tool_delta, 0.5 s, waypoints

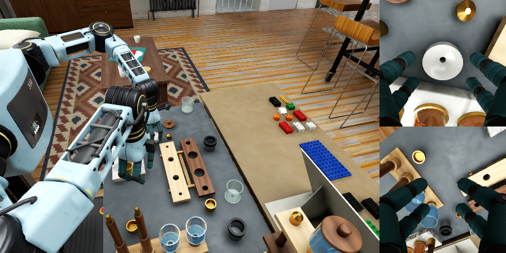R -124 501 383, 0 100 0, 27 0 96, 35, tips 19 -26 131, 19 26 131, -19 26 131, -19 -25 131. L -148 686 727, 0 100 0, 49 0 -87, 64, tips 18 40 130, 19 -40 131, -19 -40 131, -19 40 131. Base. Camera 731, 1 67 75, 100 -2 0

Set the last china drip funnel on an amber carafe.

R500500500500500500501t500501499i500500500m500500500r500500500 L499500526499500500479t500488500i500516499m500516499r500485499 B500500500
